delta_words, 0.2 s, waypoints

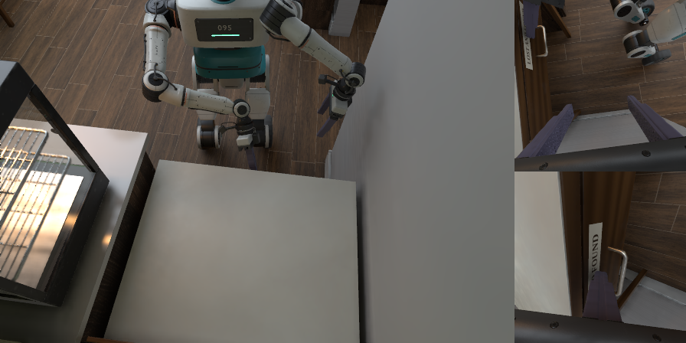R 6 1154 650, 20 77 -60, 18 57 80, 0. L 258 1028 803, -24 97 2, 12 0 99, 99. Base. Camera 1829, 1 87 50, 100 -1 0

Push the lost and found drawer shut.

R right 0 tipaway 0 L right 0 B500500500
